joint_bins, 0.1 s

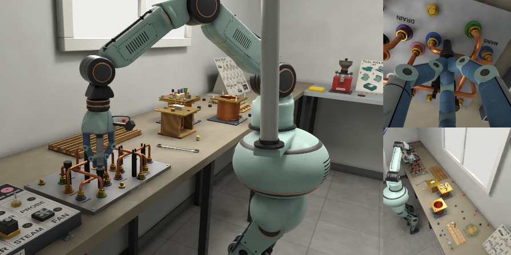R joints -59 46 78 -6 53 -12, 300 516 942, 0 0 -100, 26 97 0, 0, tips 0 -5 146, 5 3 146, -5 3 146. Torso joints 303. Base. Camera -324 1173 1306, 45 -85 -28, -88 -48 5

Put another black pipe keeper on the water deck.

129 123 133 128 128 127 68 128 125 131 130 130 132 125 130 132 128 128 128 128
